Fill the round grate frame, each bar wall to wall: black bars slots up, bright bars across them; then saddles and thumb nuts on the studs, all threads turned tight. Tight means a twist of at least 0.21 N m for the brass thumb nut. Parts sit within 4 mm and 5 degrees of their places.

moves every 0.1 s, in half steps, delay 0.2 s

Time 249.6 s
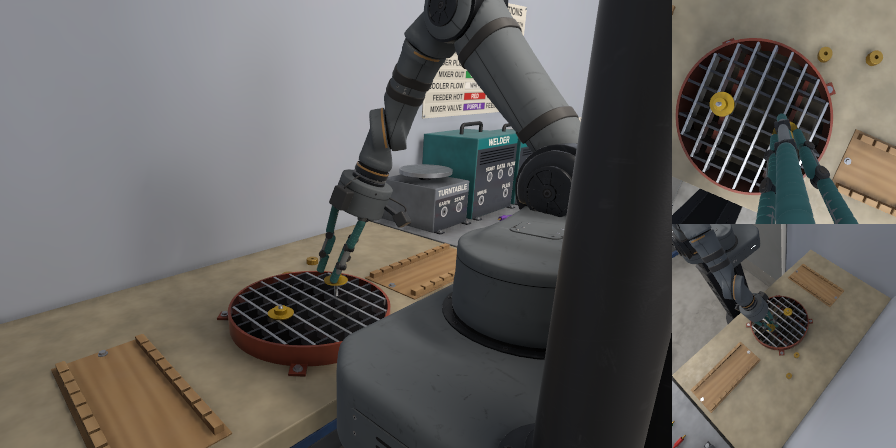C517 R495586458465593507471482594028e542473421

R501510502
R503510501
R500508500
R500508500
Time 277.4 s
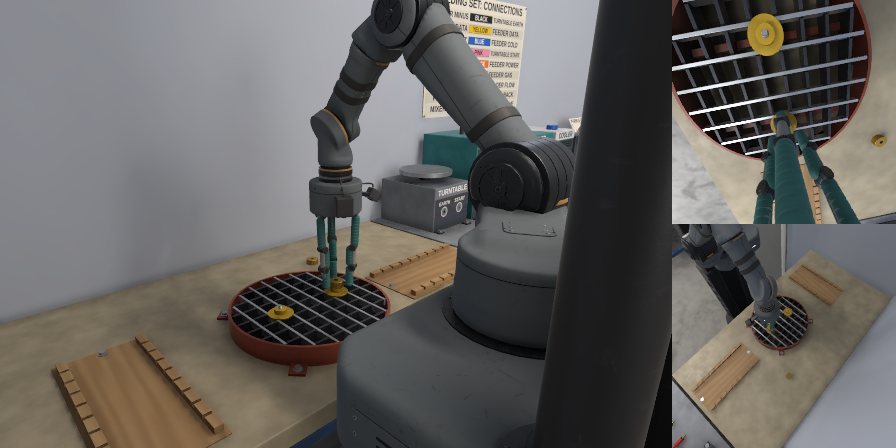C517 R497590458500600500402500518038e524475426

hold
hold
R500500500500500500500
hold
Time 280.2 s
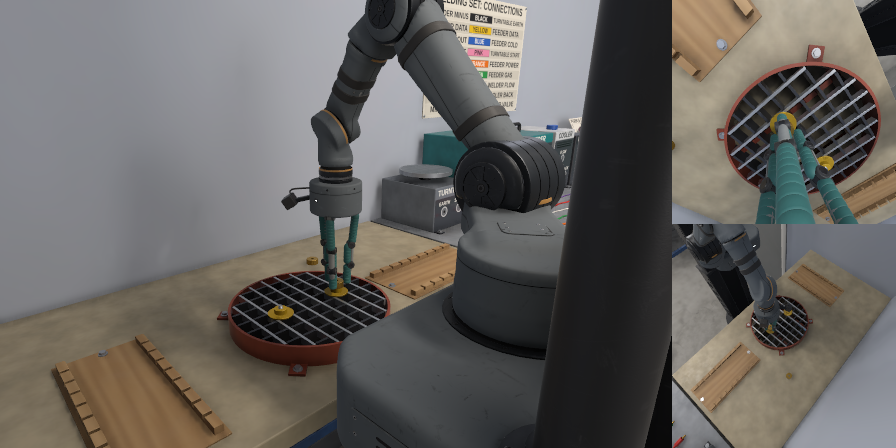C517 R497590458500600500561500421028e522473427

R500500500499612498500e498502501
R500500500499612498500
R500500500500596500510
R500500500500518500500
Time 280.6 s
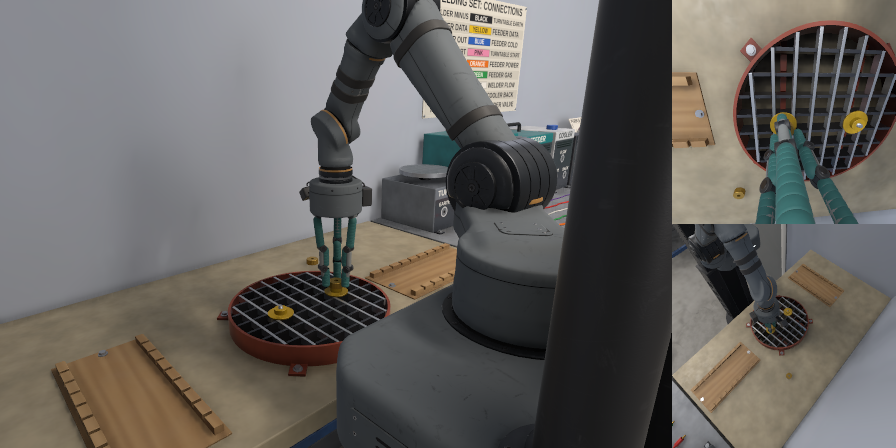C517 R497590458500600500480500402028e521473427

R500500500499432498500
R500500500499396498500
R500500500500390500500
R500500500500390500500
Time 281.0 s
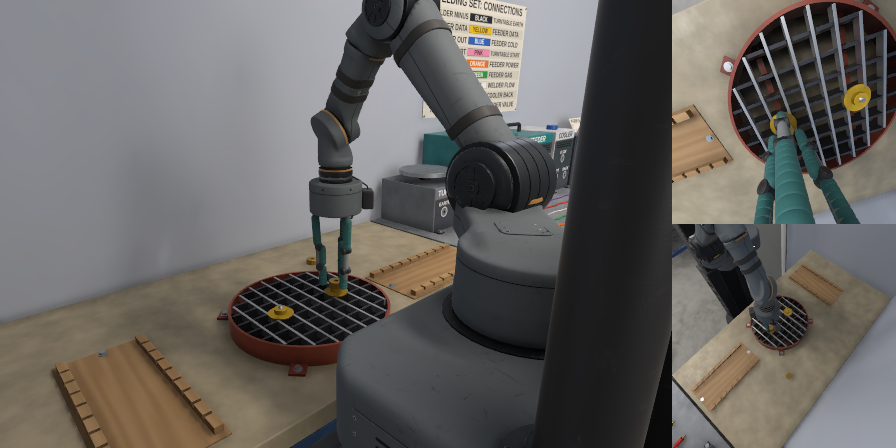C517 R496590458500600500466500406038e521472427

R500500500500390500500
R500500500500390500500
R500500500498388501500
R500500500498388501500
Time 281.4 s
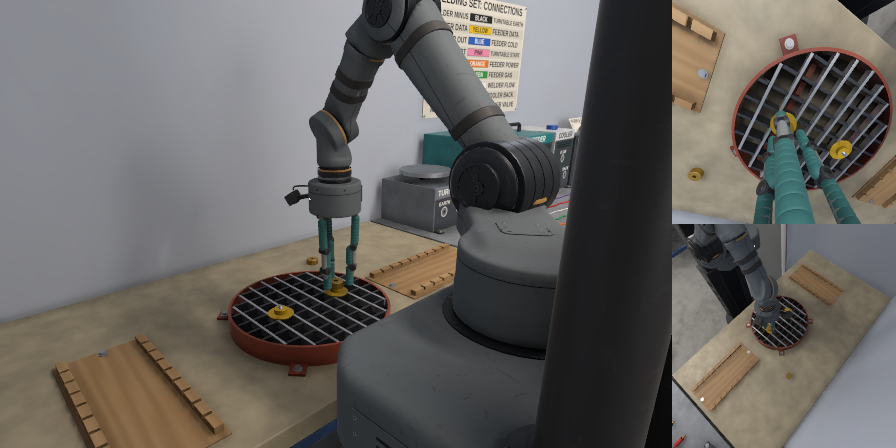C517 R496590458500600500548500412038e521473427

R500500500498390501500e510504498
R500500500500390500500
R501500502500390500500
R500500500498390501500
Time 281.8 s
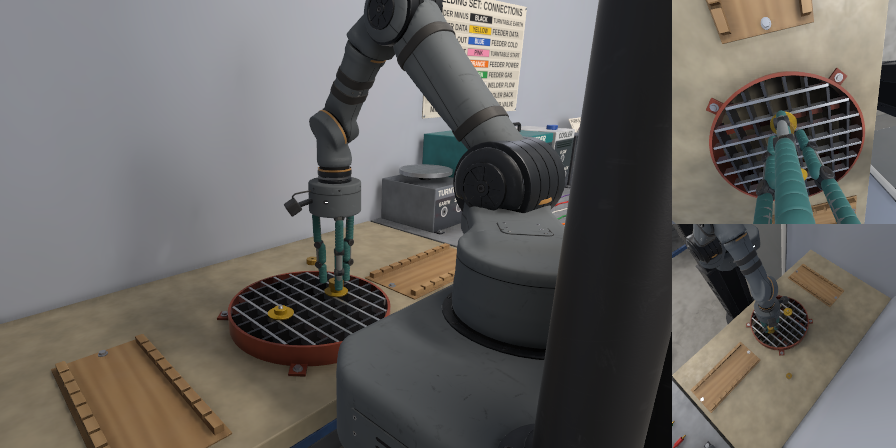C517 R496590458500600500598500478038e522474427

R500500500498390501500
R500500500500390500500
R500500500500390500500
R500500500500390500500
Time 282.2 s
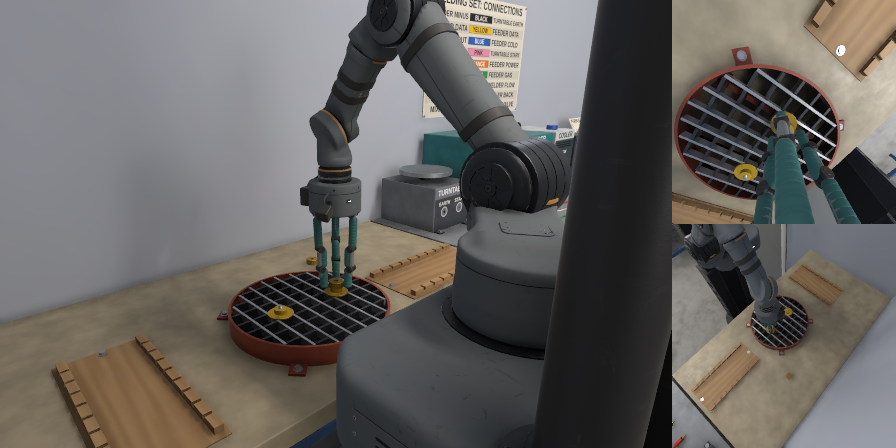C517 R496590458500600500581500559038e523474427

R500500500498390501500
R500500500498392501500
R500500500500390500500
R500500500500390500500e507506497
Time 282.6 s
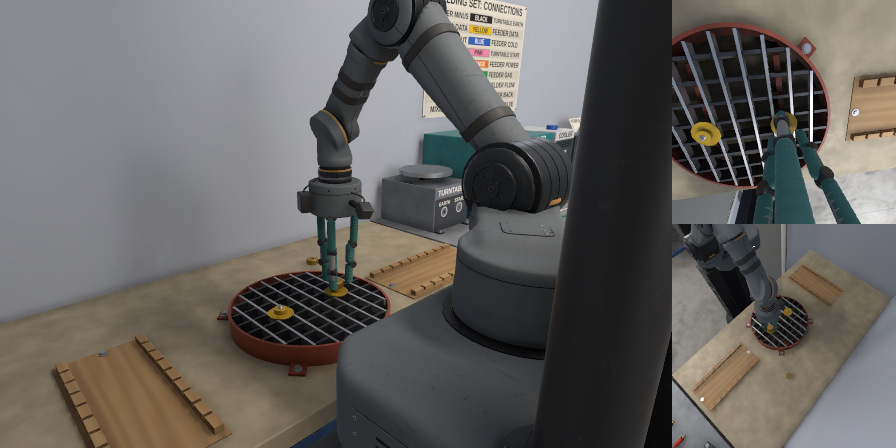C517 R496590458500600500509500600038e523474427

R500500500500390500500
R502500499500390500500
R500502500500390500500
R498502501500390500500
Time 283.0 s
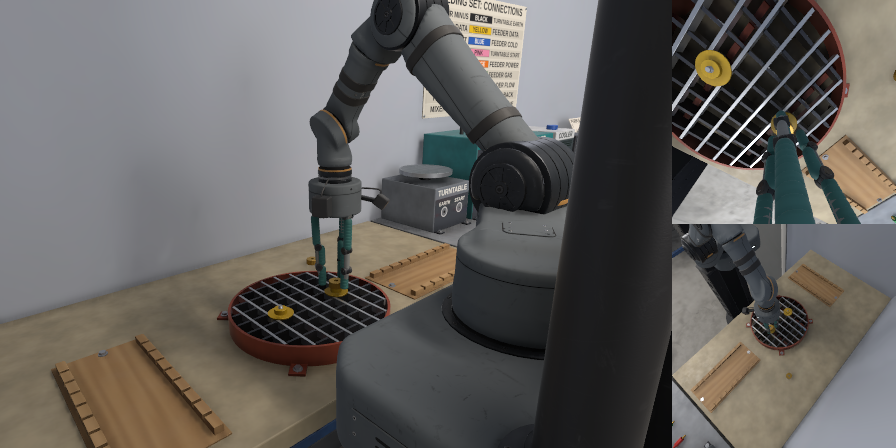C517 R496590458500600500432500573038e524475426

R500500500500398500462
R502498499500432500500
R500500500500470500500
R500500500500490500500
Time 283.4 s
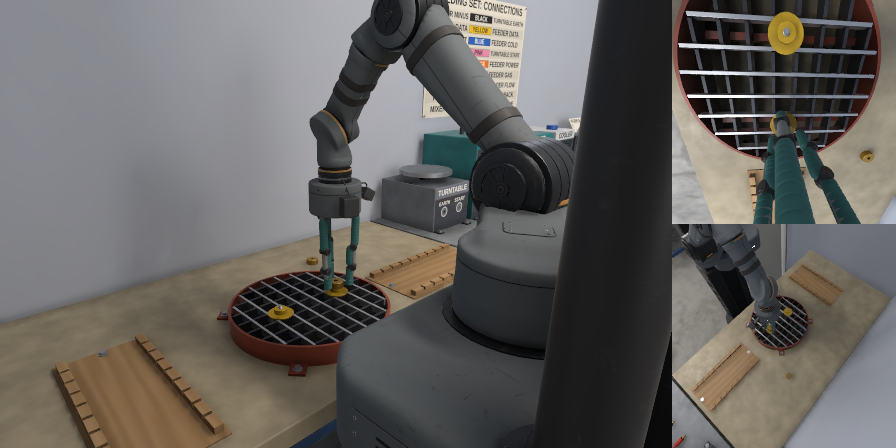C517 R496590458500600500400500499037e524475426

hold
hold
R500500500500546500500
R500500500500592500500
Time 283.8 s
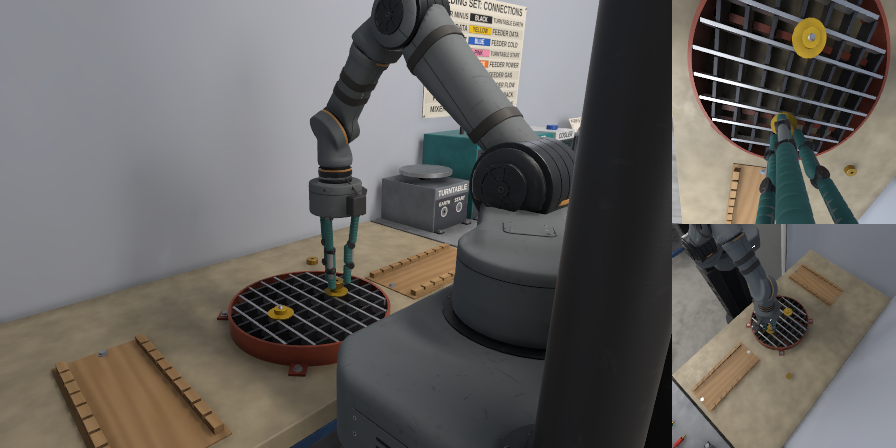C517 R497590458500600500401500485028e524475426

R500500500500608500500
R500500500500606500500
R500500500500606500500e504502498
R500500500500608500500
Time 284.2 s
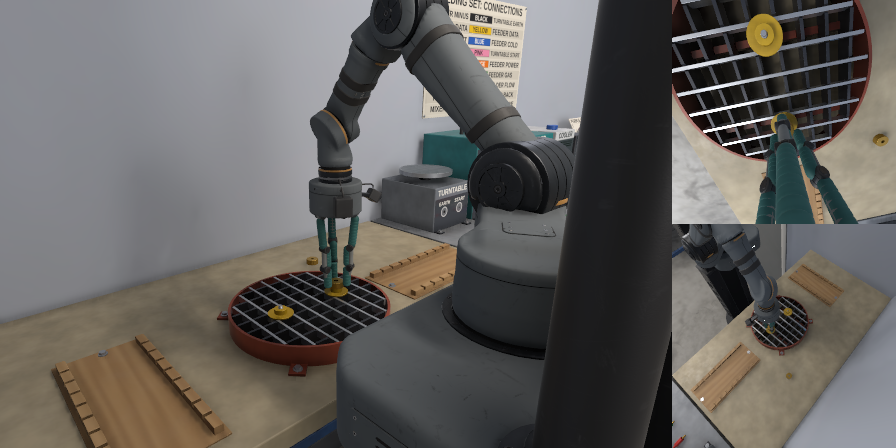C517 R497590458500600500408500539028e524475426

R500500500500608500500
R500500500500608500500
R500500500500606500500
R500500500500606500500
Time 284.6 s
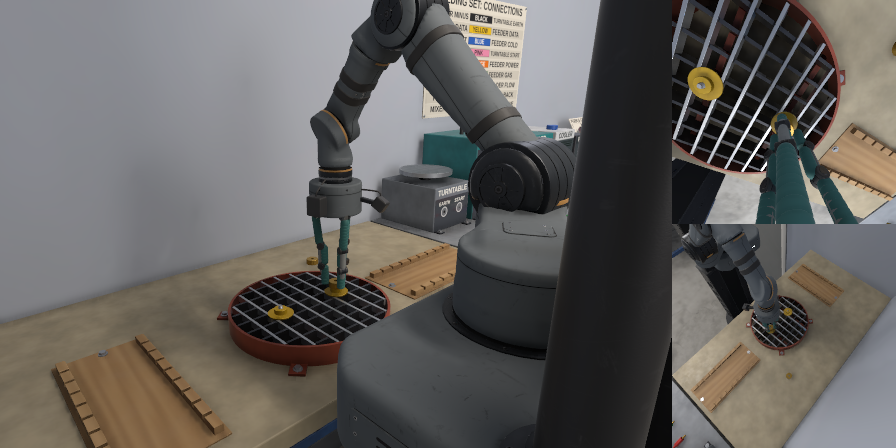C517 R496590458500600500466500594028e524475426

R500500500499608498500
R500500500499608498500
R500500500500606500500
R500502500500606500500e503504501
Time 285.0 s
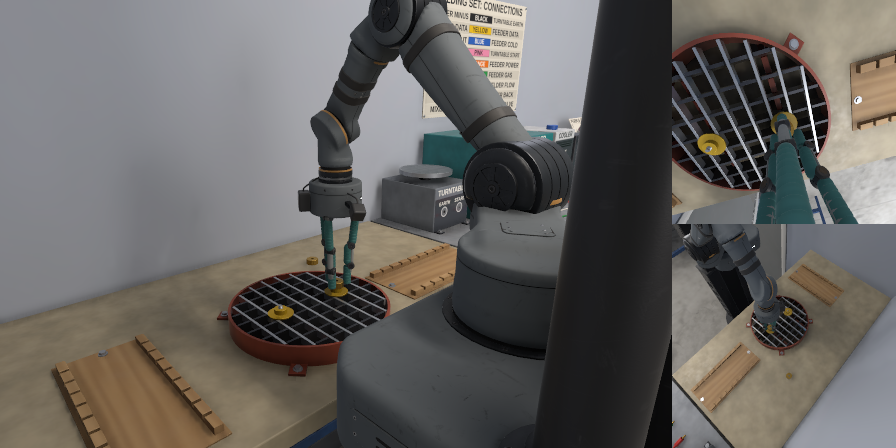C517 R496590458500600500546500589028e523474427

R500502500500606500500
R500502500500604500500
R500502500500590500500
R500502500500574500500
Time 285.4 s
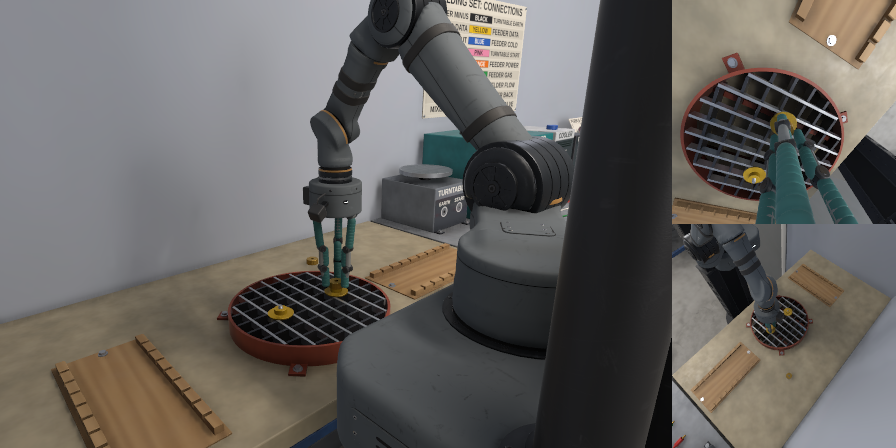C517 R496590458500600500596500527028e523474427

R500502500500566500500
R500502500500564500500
R500502500499564498500
R500502500499564498500
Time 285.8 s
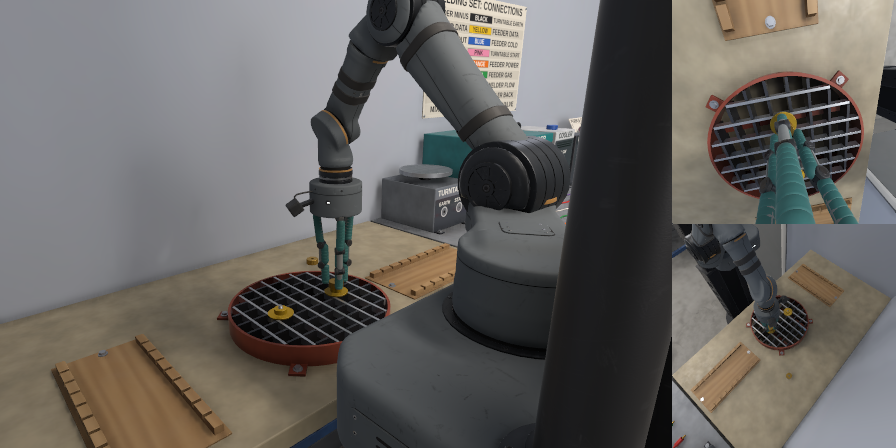C517 R497590458499600500594500466028e522474427

R500502500500566500500
R500502500500564500500
R500502500500548500500
R500502500500532500500
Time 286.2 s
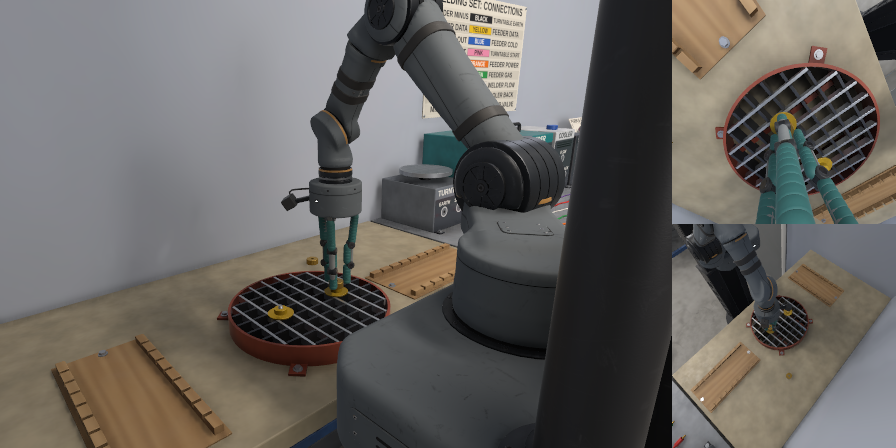C517 R497590458500600500567500426028e522473427

R500500500500524500500
R500500500500492500500
hold
hold
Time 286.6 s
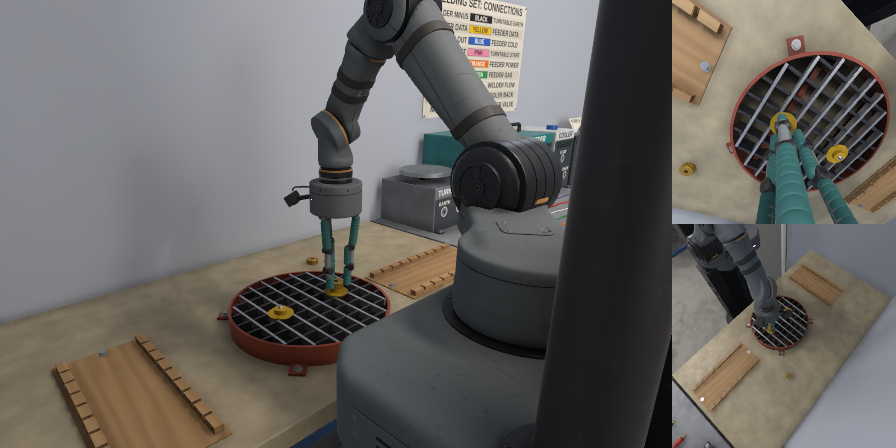C517 R497591458499600500544500410028e521473427

hold
hold
R500500500500516500500
R500500500500532500500
R500500500500528500500
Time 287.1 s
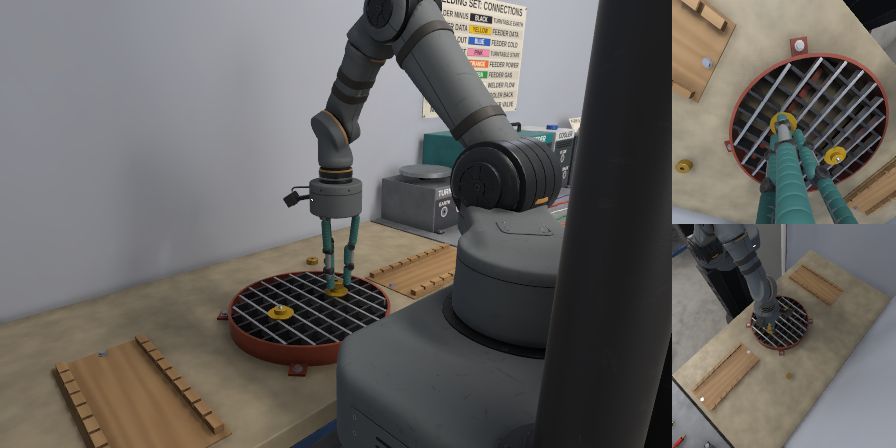C517 R497591458499600500550500413028e521473427

hold
hold
R500500500500504500516
hold
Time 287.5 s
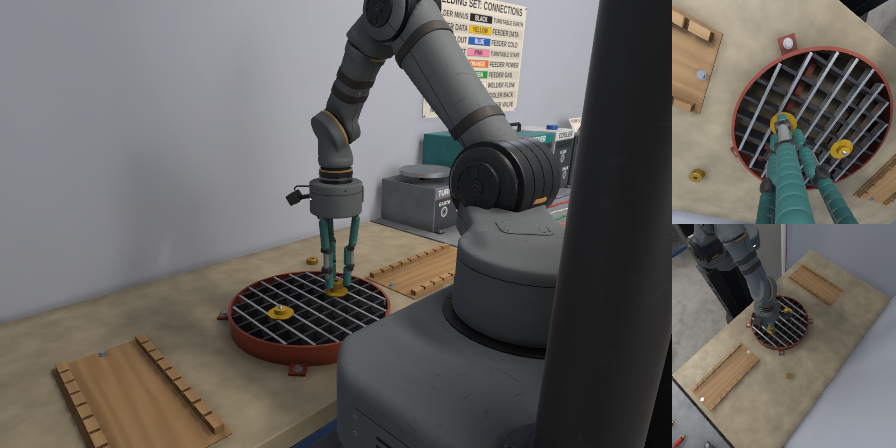C517 R497591458499600500536500407028e521473427

hold
hold
hold
hold
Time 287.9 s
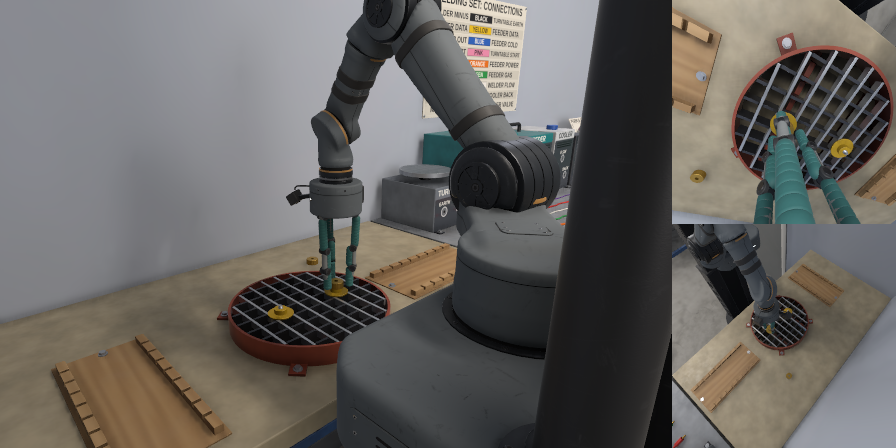C517 R496591458499600500535500406041e521473427

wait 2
R500490500
R500480500
R500478500
R500482500
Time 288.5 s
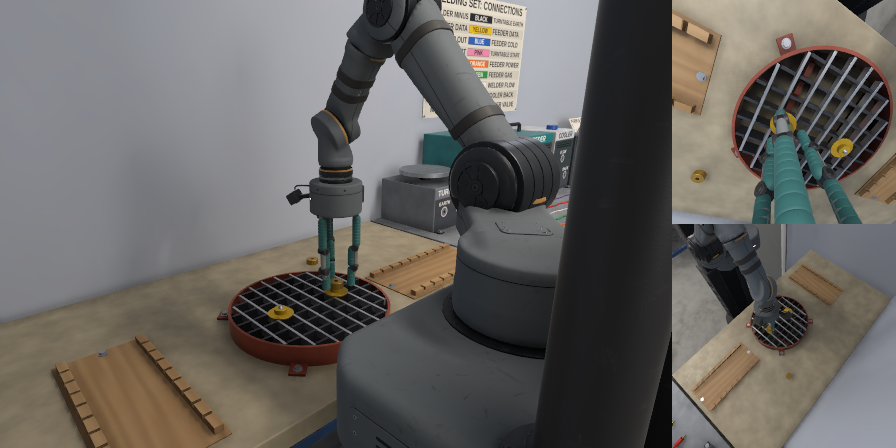C517 R497590458499600500535500406044e521472427

R500490500
hold
R500500500
hold
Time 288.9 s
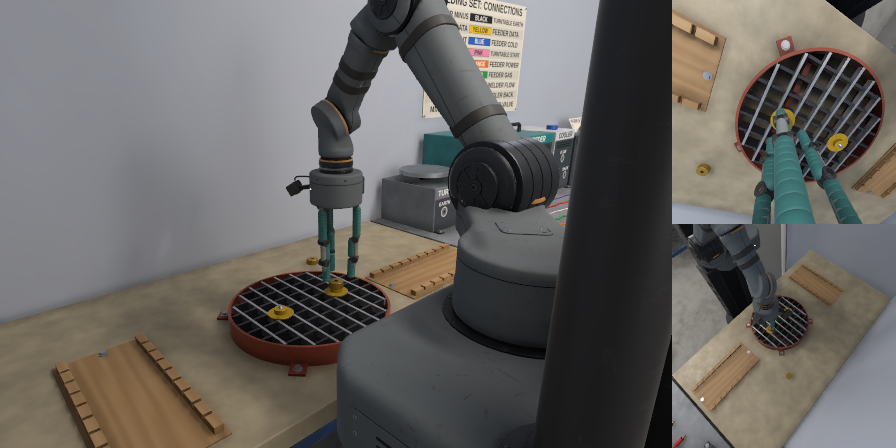C517 R497586458499600500535500406044e523470425

B500499500
B500493500
B500481500
B500467500
B500455499
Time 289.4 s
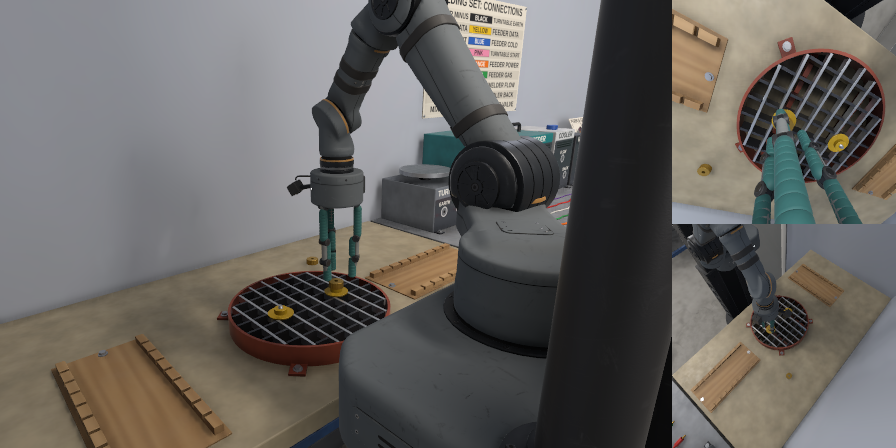C517 R497586458500600500535500406044e524470426

B500446499
R501500502 B500441499
B500440500
B500442500
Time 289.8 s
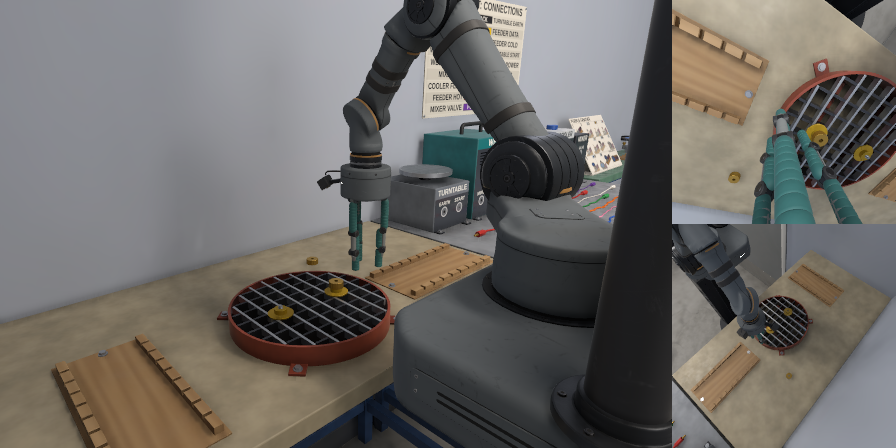C517 R514586473500600500535500406044e537470438

B500447500
B500455499
B500466499
B500478500
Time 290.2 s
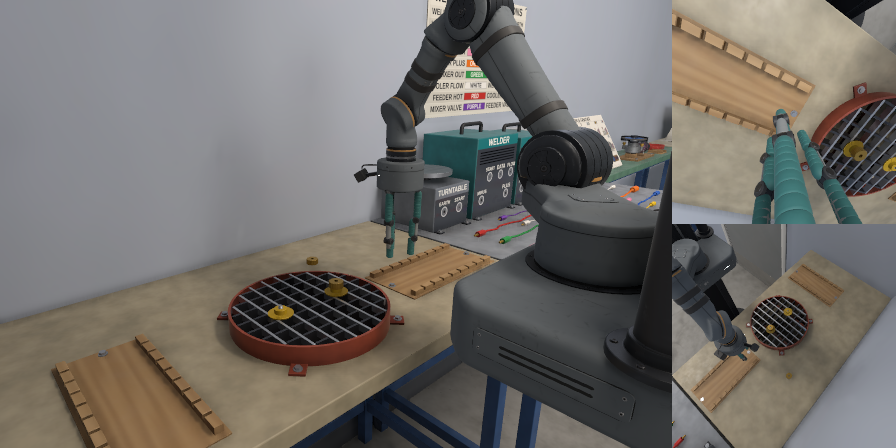C517 R533586490499600500535500406044e557470455

hold
hold
hold
hold
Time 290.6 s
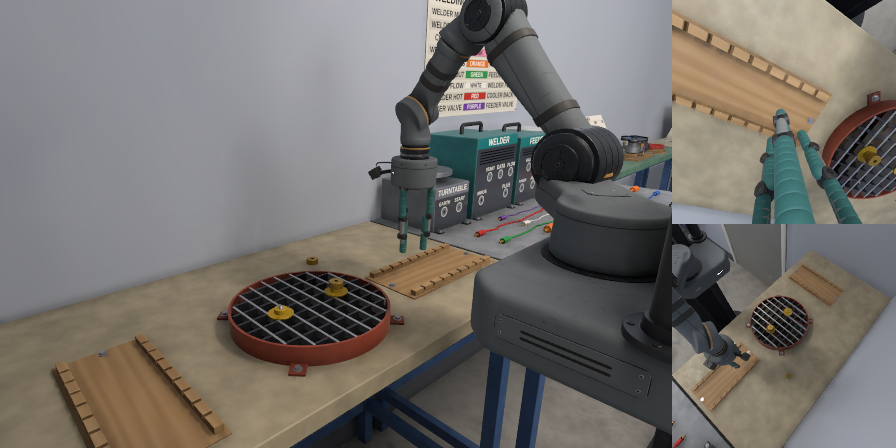C517 R539586495499600500534500406044e565470463

hold
hold
hold
hold
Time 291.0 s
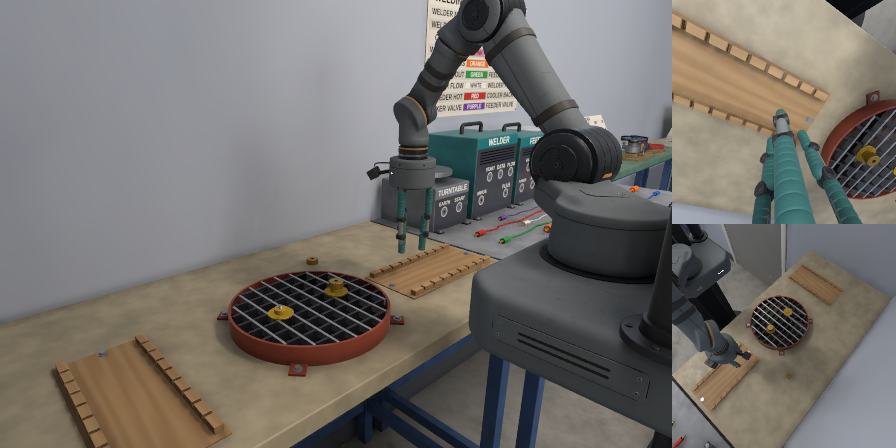C517 R539586495499600500535500406044e565470462

R480500509500484500497
R457500518500466500497
R440502523500454500497
R433502527500448500500
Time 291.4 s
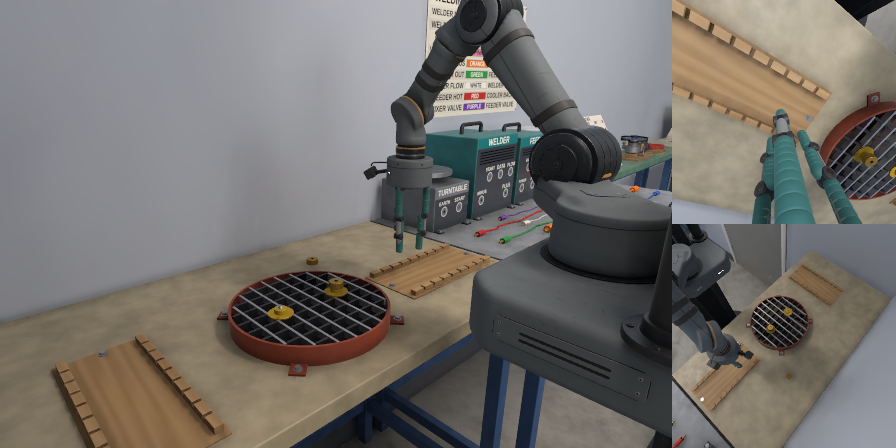C517 R536586496499600500543500410042e564471463

R429500529500446500500
R429500529500444500500
R428500529503444501500
R429500529503446501500
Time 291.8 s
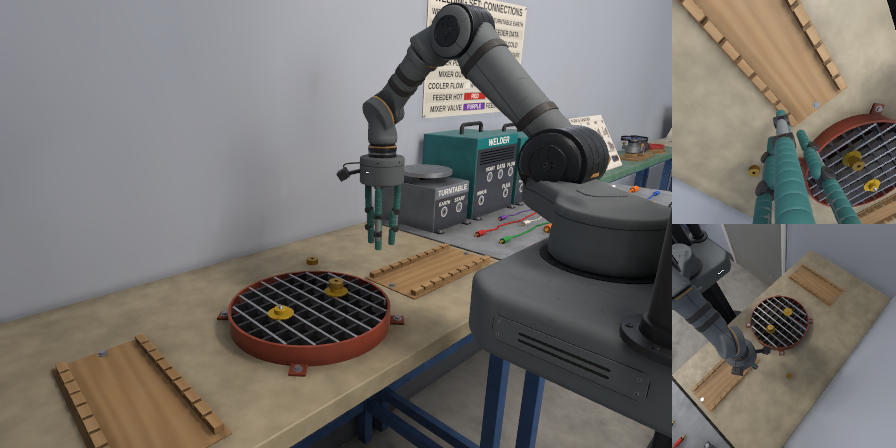C517 R521586502500600499574500433041e554476467

R429500529501444502500
R428502531501444502500
R428502531503444501500
R429500529502444499500
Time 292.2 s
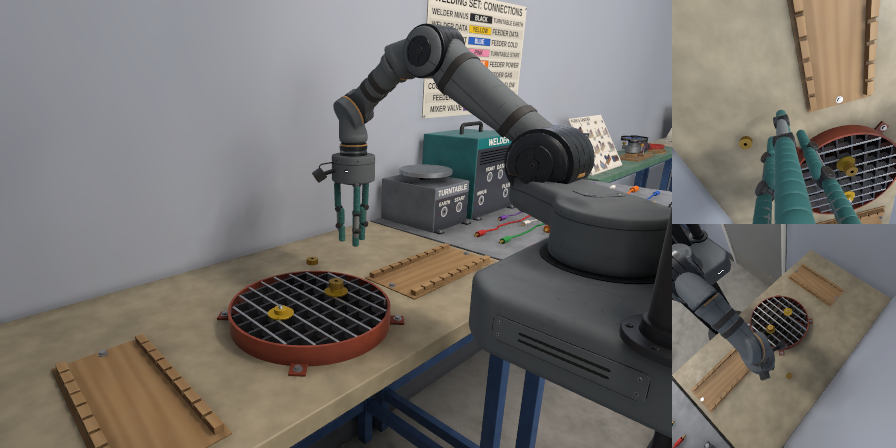C517 R505586508500600499596500471041e542484470

R429500529500444500500
R429504529501446502500
R441516525503452501500
R452528520503462501500
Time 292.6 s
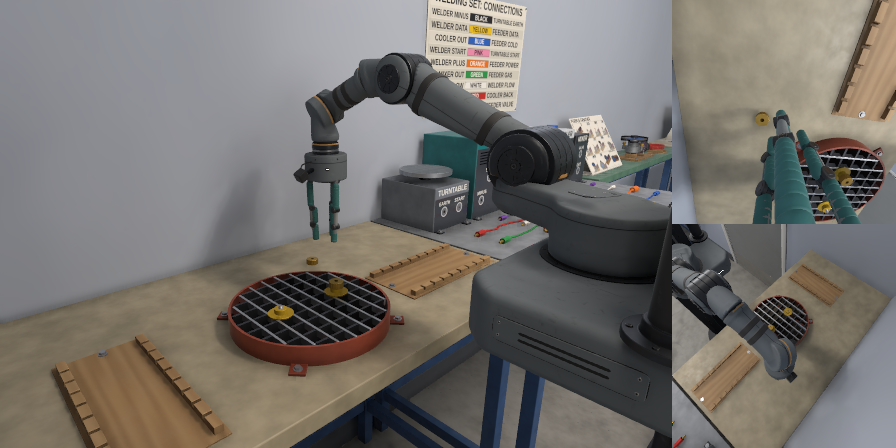C517 R489586515500600499599500513041e530496474

R471534514501478502500
R488534508
R498520505
hold
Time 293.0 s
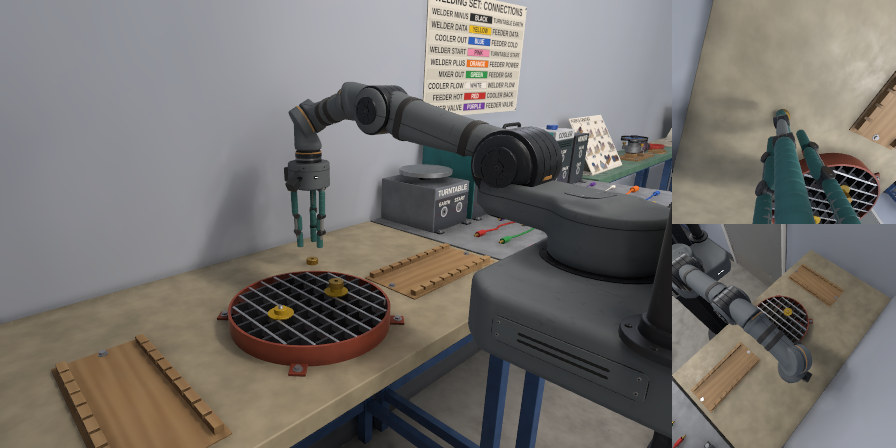C517 R481592518500600499593500536041e520510475

hold
hold
hold
hold
